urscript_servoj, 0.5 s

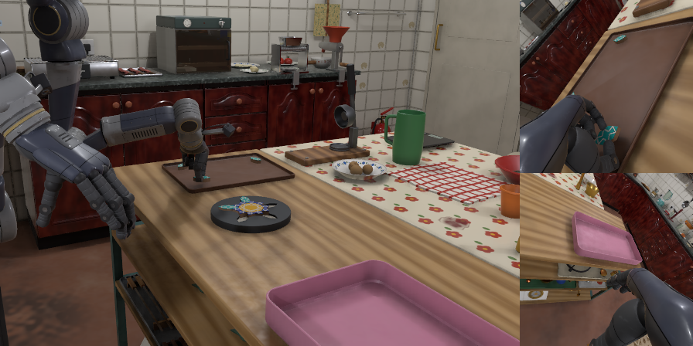R joints 37 16 7 129 26 -115 -27, 352 -345 211, 0 0 -100, 100 0 0, 96, tips 15 -12 123, 21 106 124, 4 106 125, -13 107 122, -28 104 102. L joints -5 2 18 99 -37 -93 76, 368 384 22, 0 0 -100, 5 -100 0, 8, tips 18 -30 107, 18 -62 108, 7 -43 66, -10 -40 59, -21 -40 54. Torso joints 583. Base. Camera 635 -970 497, -7 95 -31, 100 8 2
servoj([0.6508, 0.2869, 0.1219, 2.2581, 0.4465, -2.0132, -0.4720]) # right
rq_move(0) # right
set_thumb([0.015, -0.012, 0.123]) # right
set_index([0.021, 0.106, 0.124]) # right
set_middle([0.004, 0.106, 0.125]) # right
set_ring([-0.013, 0.107, 0.122]) # right
set_little([-0.028, 0.104, 0.102]) # right
servoj([-0.0825, 0.0426, 0.3079, 1.7226, -0.6453, -1.6172, 1.3178]) # left
rq_move(234) # left
set_thumb([0.018, -0.030, 0.107]) # left
set_index([0.018, -0.062, 0.108]) # left
set_middle([0.007, -0.043, 0.066]) # left
set_ring([-0.010, -0.040, 0.059]) # left
set_little([-0.021, -0.040, 0.054]) # left
set_torso([0.583])
set_base([0.000, 0.000, 0.0000])

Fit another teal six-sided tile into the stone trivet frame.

servoj([-0.1768, 0.1724, 0.2128, 1.6628, -0.6745, -1.6734, 1.2766]) # left
rq_move(255) # left
set_thumb([0.018, -0.032, 0.105]) # left
set_index([0.019, -0.058, 0.106]) # left
set_middle([0.007, -0.044, 0.064]) # left
set_ring([-0.010, -0.041, 0.058]) # left
set_little([-0.021, -0.041, 0.053]) # left
